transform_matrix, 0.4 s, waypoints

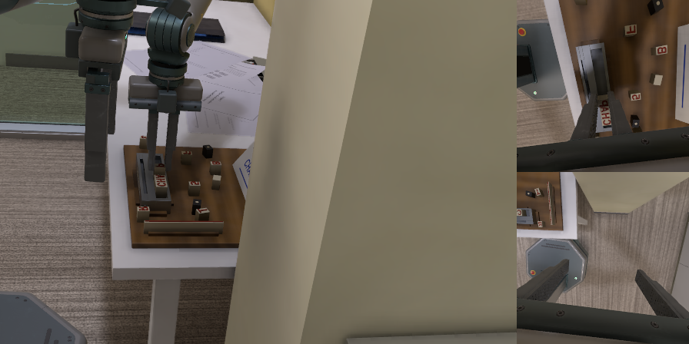R 334 -403 273, 0 0 -100, 0 -100 0, 128. L 414 -43 71, 0 0 -100, 99 11 0, 20. Camera 404 -1240 686, 15 88 -45, 99 -10 13
right matrix: 1.000 0.000 -0.004 0.334 0.000 -1.000 0.002 -0.403 -0.004 -0.002 -1.000 0.273; gripper: 0.128
left matrix: -0.108 0.994 -0.002 0.414 0.994 0.108 -0.001 -0.043 -0.001 -0.002 -1.000 0.071; gripper: 0.020

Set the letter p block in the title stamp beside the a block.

right matrix: 1.000 0.001 -0.003 0.334 0.001 -1.000 0.002 -0.403 -0.003 -0.002 -1.000 0.273
left matrix: -0.108 0.994 -0.002 0.415 0.994 0.108 -0.002 -0.046 -0.001 -0.002 -1.000 0.060; gripper: 0.015
